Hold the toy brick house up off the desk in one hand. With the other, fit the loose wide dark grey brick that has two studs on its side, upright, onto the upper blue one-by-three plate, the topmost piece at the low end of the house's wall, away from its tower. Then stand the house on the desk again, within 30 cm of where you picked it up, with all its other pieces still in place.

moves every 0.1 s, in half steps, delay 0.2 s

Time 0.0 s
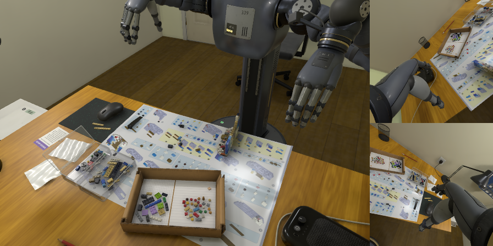C540 R466574447500600500434500425096t515488623i521606624m504606625r487607622l472604602e438555528 L563597371500600500566500575096t515512623i521394624m504394625r487393622l472396602e642596406

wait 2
Li501500500r500511501l500502501
Li502500500m501500500r500542494l502524507
Lm502500500r502564467l506554496
Li502500500r503553447l507562468
Lr502525453l504540454
Lr501504475l502513464
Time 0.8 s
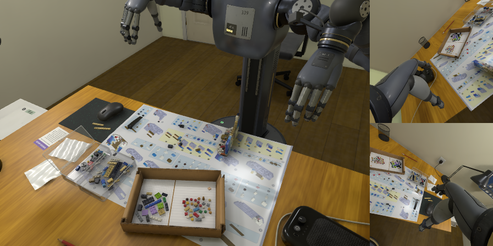C540 R466574447500600500434500425096t515488623i521606624m504606625r487607622l472604602e438555528 L563597371500600500566500575096t515512623i523394624m505394625r488448605l476435606e642596406

hold
Lr500500498
Rm500498500 Lr500500498l501500498
Ri498500500m500481499r500489501l500498501
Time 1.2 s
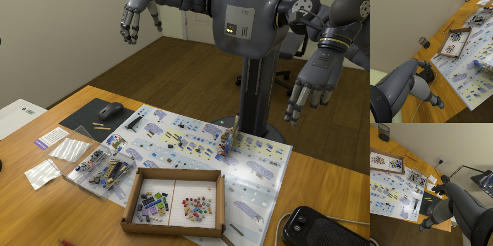C540 R466575447500600500434500425096t515488623i521606624m504606625r487607622l472604602e438555528 L563597371500600500566500575096t515512623i524395624m506394625r490460568l479461563e642596406

Ri496500500m500456485r500458494l502476507 Ll500500498
Ri495500500m502444462r502436467l506446496 Ll500500498
Rm502457456r503447447l507438468
Ri498500500m502480467r502475452l504460454 Ll500500498
